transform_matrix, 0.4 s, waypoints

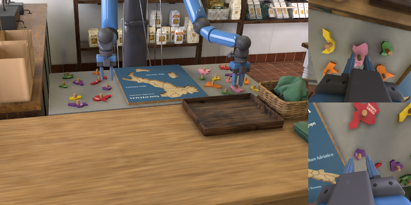R 406 -318 49, 0 0 -100, -18 -98 0, 37. L 602 343 20, 0 0 -100, -9 -100 0, 28. Base. Camera 2019 -691 719, -84 33 -44, 35 94 4
right matrix: 0.984 -0.176 -0.003 0.406 -0.176 -0.984 -0.001 -0.318 -0.003 0.002 -1.000 0.049; gripper: 0.037
left matrix: 0.996 -0.092 -0.002 0.602 -0.092 -0.996 0.002 0.343 -0.003 -0.002 -1.000 0.020; gripper: 0.028
base: 0.000 0.000 0.000

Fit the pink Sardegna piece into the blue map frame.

right matrix: 0.986 -0.168 -0.002 0.406 -0.168 -0.986 -0.001 -0.318 -0.002 0.002 -1.000 0.049
left matrix: 0.996 -0.084 0.004 0.602 -0.084 -0.996 0.001 0.343 0.004 -0.001 -1.000 0.010; gripper: 0.000
